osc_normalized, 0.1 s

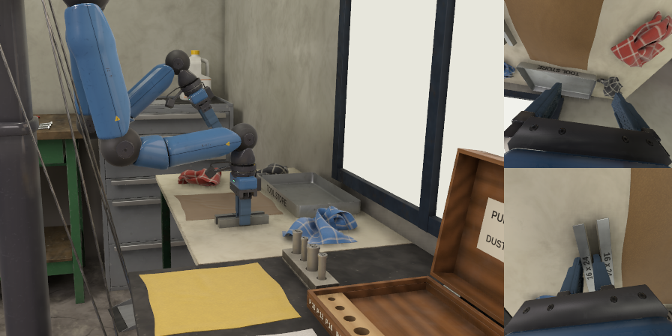R 459 -154 819, 0 0 -100, -3 100 0, 22. L 449 171 1028, 50 0 -87, 0 100 0, 94. Base. Camera 80 -1522 1289, 27 93 -23, 96 -28 1

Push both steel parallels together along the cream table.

[0.000, 0.000, 0.019, 0.005, 0.011, 0.000, 0.54, 0.000, 0.000, 0.000, 0.000, 0.000, 0.000, -1.00, 0.000, 0.000, 0.000]
